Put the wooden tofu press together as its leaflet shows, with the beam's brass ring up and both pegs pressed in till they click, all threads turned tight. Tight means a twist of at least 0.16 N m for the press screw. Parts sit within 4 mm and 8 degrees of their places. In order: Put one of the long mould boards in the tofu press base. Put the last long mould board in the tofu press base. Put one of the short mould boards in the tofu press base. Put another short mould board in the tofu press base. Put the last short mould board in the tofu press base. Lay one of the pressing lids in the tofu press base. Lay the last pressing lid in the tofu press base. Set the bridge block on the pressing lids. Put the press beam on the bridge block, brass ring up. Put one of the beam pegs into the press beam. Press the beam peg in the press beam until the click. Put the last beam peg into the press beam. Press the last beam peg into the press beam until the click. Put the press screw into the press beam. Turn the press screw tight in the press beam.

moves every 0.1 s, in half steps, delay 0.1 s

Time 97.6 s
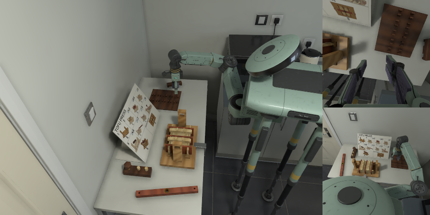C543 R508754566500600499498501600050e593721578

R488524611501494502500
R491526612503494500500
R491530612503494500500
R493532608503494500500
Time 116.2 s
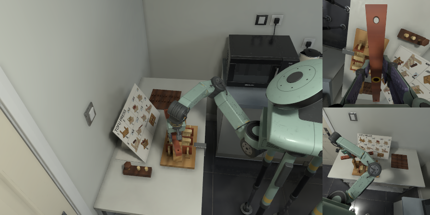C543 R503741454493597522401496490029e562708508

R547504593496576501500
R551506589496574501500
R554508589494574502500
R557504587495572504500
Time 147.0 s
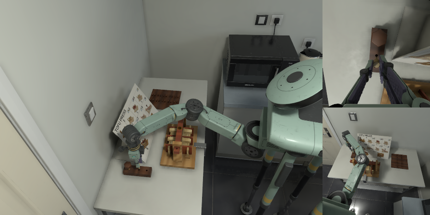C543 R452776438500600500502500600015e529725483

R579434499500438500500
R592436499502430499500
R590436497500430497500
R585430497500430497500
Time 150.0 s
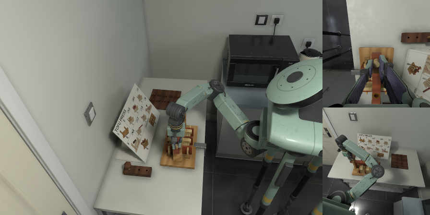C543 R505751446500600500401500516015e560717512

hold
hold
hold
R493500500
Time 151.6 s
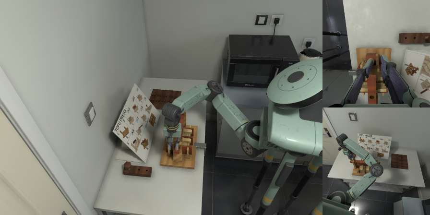C543 R501752446501600500401501516025e557718511

R494512502500500503532
R494490502
R475474496500494503500
R442468489500486503500
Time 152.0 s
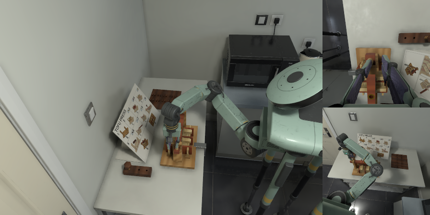C543 R500751446501600500401501516032e557717510

R411474484501478502500
R395486483501476502500
R392496489501474502500
R393508497501476502500
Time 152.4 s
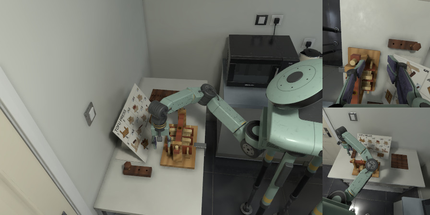C543 R483746443501600500400501502058e545716500

R394526502500476503500
R400546503500474503500
R406556501501474504500
R406558495501476504500
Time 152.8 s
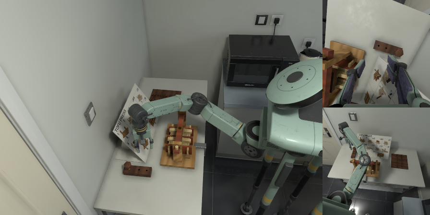C543 R460751443501600499401501483058e533720486

R410558490502476503500
R419554488501478502500
R436546491501484502500
R455540493501490504500
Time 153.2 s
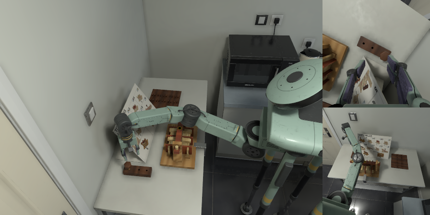C543 R442763441501600499406501466058e523726470

R472528496501494504500
R487518500
R494508499
hold
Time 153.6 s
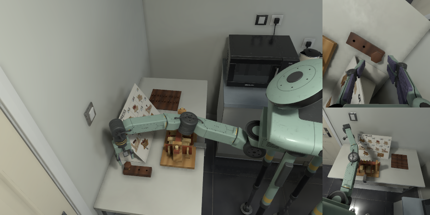C543 R435769440500600500408500461058e520729463

R500500500
hold
R500500500
R500514500
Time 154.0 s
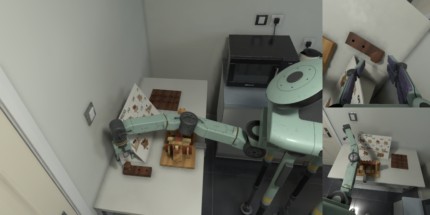C543 R435770440500600500408500461058e520730463

R502538499500502500500
R501558502
R501564502
R500550500
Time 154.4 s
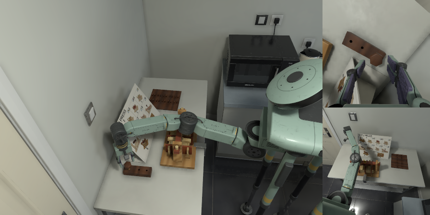C543 R435777440500600500407500462058e520733466

R500524500
hold
hold
R500500500500500500469
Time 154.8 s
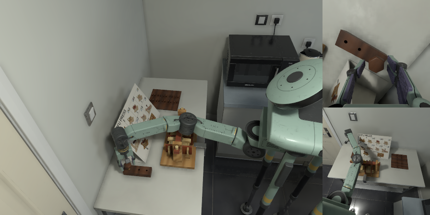C543 R435783440500600500407500462058e520736468

hold
hold
hold
hold
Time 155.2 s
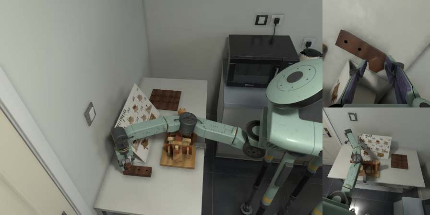C543 R435783440500600500407500462045e520736468

hold
hold
hold
hold
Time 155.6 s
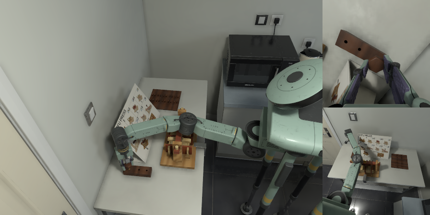C543 R435783440500600500407500462037e520736468

hold
hold
hold
R502478499
R506454501
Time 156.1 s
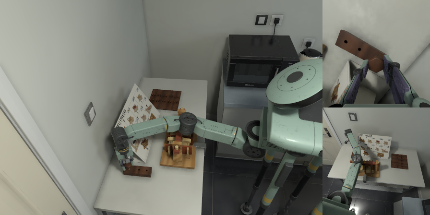C543 R435783440500600500407500462036e520736468

R522438509500488500500
R544434519500476500500
R564436529500468500500
R579438536499462498500
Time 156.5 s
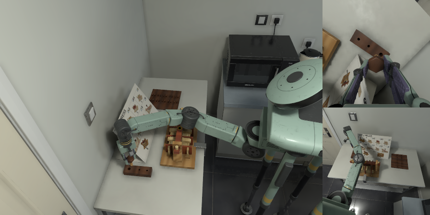C543 R442770442499600500412499452036e523730473

R586436541500458497500
R585436544500458497500
R578434544499460496500e557464557
R576434548499460496500e559456549
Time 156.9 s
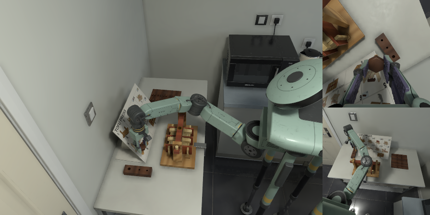C543 R460756452499600500431499427036e534724491

R571432552499458498500e559462546
R572434556499458498500
R577446560500460497500
R584460559500460497500
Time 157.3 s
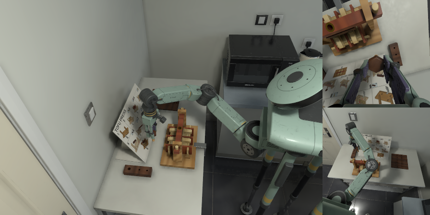C543 R476741463499600500457499410037e547716502

R592476556500460497500e585482551
R595488551500460497500e593486551
R595494544499462498500e586504548
R588500541499464498500e589498539
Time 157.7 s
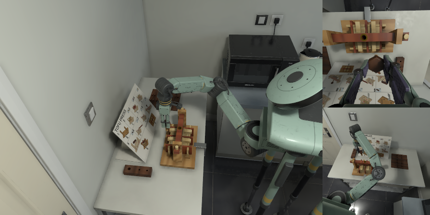C543 R495737475499600500485500401036e565714513

R574506532500474497500e579496529
R557508523499486498500e556506521
R532510513
R516510508
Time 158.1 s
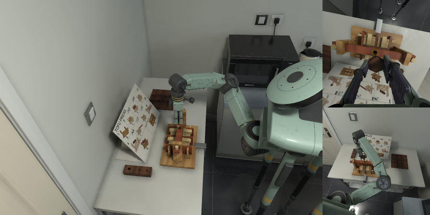C543 R510738482499600500501500400036e581714521

hold
hold
hold
R498506501
R498510501
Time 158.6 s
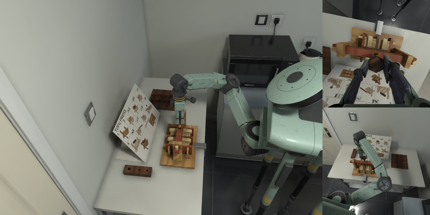C543 R511739482500600500501500400037e583715522

R500512500
R500514500
R500518500
R500520500
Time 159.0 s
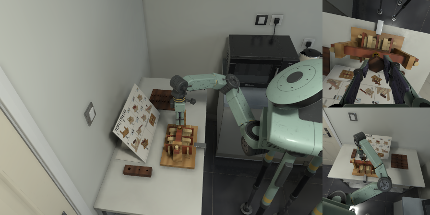C543 R511742482500600500501500400037e583717522

R500522500
R500522500
R500518503
R500512503
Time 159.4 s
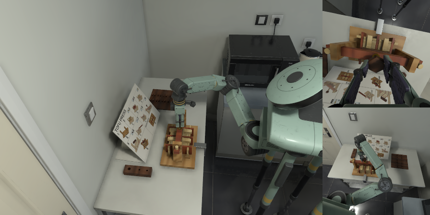C543 R511746482500600500501500400036e584719524

R500506500
hold
hold
R498506501500536500500
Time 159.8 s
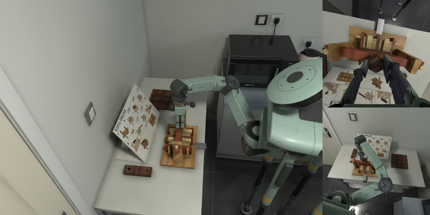C543 R511747482500600500501500400036e584720524

R498506501500570500500
R498506501500586500500e524462489
R498506501500586500500
R498506501500586500500
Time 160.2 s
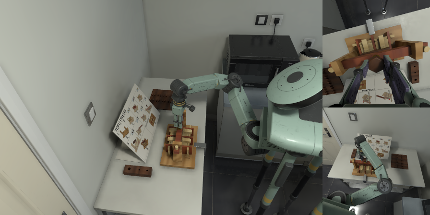C543 R511747482500600500454500411037e587715522

R498506501500584500500e514478492
R498506501500568500500e504498499
R498506501500550500500
R498506501500536500500
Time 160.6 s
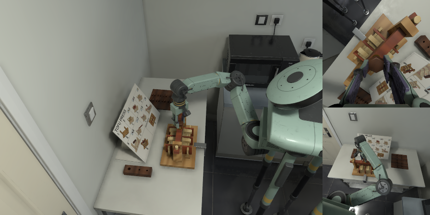C543 R511747482500600500414500448037e589710520

R498506501500522500500
R498506501500510500500
R498506501500504500500
hold
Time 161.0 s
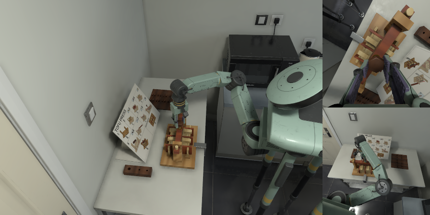C543 R511747482500600500408500461037e590708520

hold
R500504503500500500513
R498502501500492500500
R500502500500454500500
R500498500500414500500
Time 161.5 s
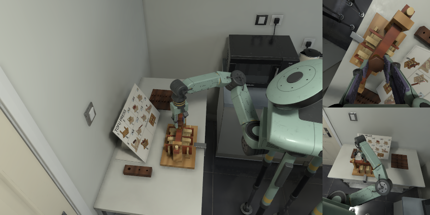C543 R510748482500600500411500455044e589711521

R500498500500394500500
R500500500500388500500e484526509
R500502500500390500500e494512505
R500500500501390502500
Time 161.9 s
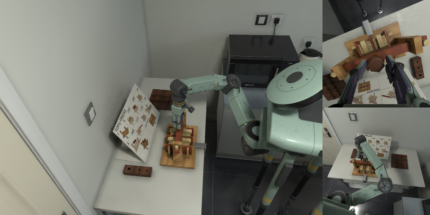C543 R510748482500600499460500409050e585717523

R500500500500390500500e491516504
R500502500502394499500e481528504
R502500499503428500500e463554508
R499502498500470500500
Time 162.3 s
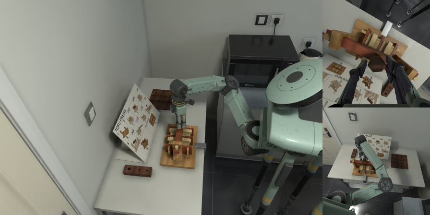C543 R511747483500600500539500408050e583722524

hold
hold
hold
hold
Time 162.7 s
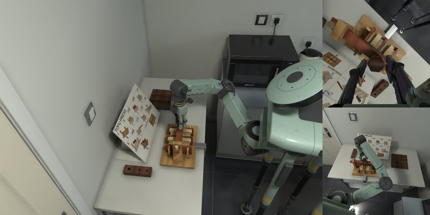C543 R511748482500600500551500414050e579727525

hold
hold
R500498500500540500500e528458494
R501498502500578500500
R503496500500582500500
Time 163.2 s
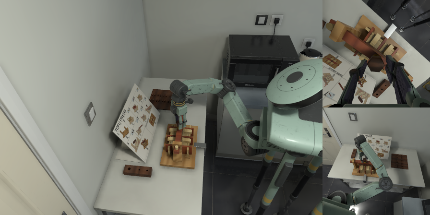C543 R510748482500600500540500408050e581724524

R500500500498568501500e520468493
R498500501500546500500
R500500500500524500477
hold
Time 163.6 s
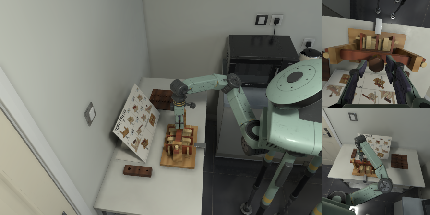C543 R511747483500600500491500400050e586716523

R500500500
hold
hold
hold
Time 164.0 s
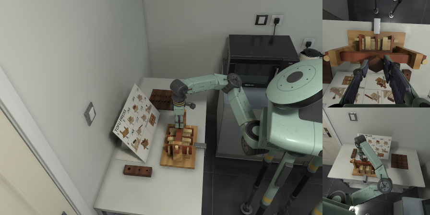C543 R511747482500600500487500401037e586716523

hold
hold
R500500500500508500500
R500500500500546500500
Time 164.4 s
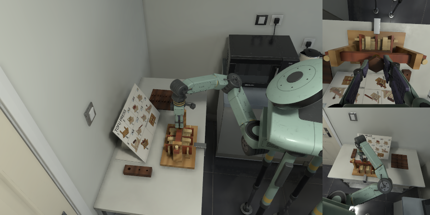C543 R511747482500600500487500401037e586716523

R500500500500588500500
R500500500500608500500
R500500500500612500500e514474489
R500500500500610500500e503502500
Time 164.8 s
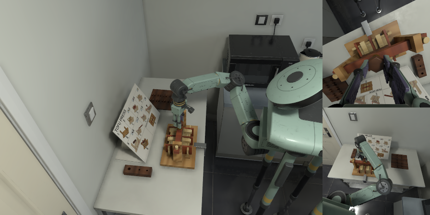C543 R511748482500600500437500422036e589709520

R500500500500608500500e502500499
R500500500500612500500e502498499
R500500500500610500500e498506504
R500500500500612500500e501500502
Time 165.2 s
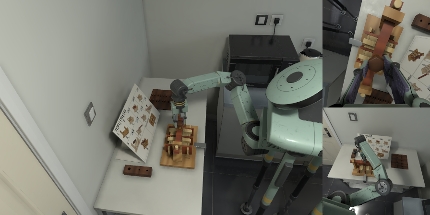C543 R511748482500600500400500494036e590709520

R500500500500610500500e503494498
R500500500500612500500e500506503
R500500500500612500500e501502502
R500500500500608500500e503498500
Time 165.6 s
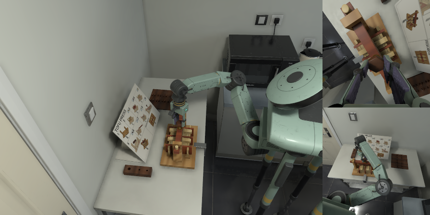C543 R511748482500600500429500570036e590709520

R500500500500610500500e500506503
R500500500498610501500e503500500
R500500500500610500500e503496498
R500500500500612500500e500506503
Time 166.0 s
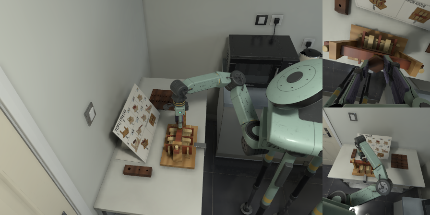C543 R511748482500600500503500600036e590709520

R500500500498610501500e501502502
R500500500500610500500e502496499
R500500500500610500500e497506502
R500500500500610500500e500500500
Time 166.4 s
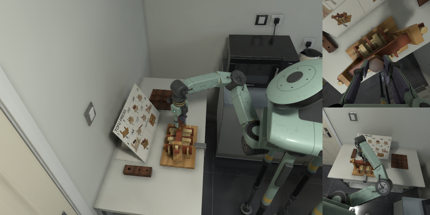C543 R511748482500600500577500564036e590709520

R500500500500610500500e502496499
R500500500500610500500e500506503
R500500500500606500500e503494498
R498500501500584500500
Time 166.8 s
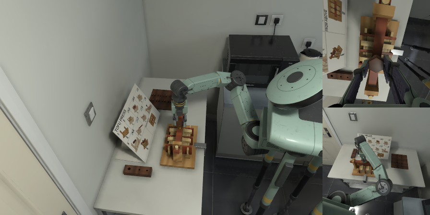C543 R511748482500600500599500487036e590710520

R500500500500556500500
R500500500500534500500
R500500500500520500500
R500500500500510500500
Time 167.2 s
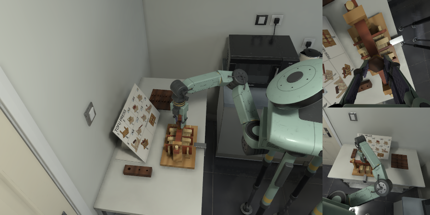C543 R511748482500600500581500442036e592705518

hold
hold
R500500500500500500513
hold
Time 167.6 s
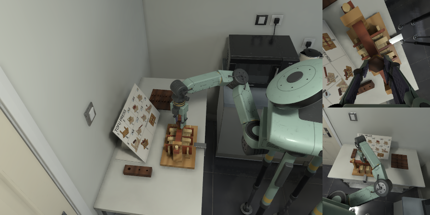C543 R511748482500600500580500439036e592704518

hold
hold
hold
hold
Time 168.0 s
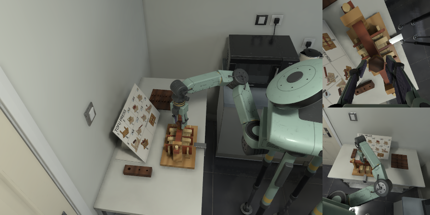C543 R511748482500600500580500439050e592704518

R500500500500492500500
R500500500500454500500
R500500500500412500500
R500500500500394500500e475554524
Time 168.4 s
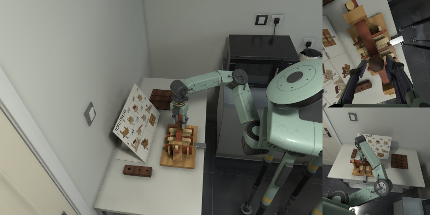C543 R511748482500600500588500452050e591706519

R500502500500388500500
R500502500500388500500
R500500500500388500500e489518506
R500500500501390502500e500500500
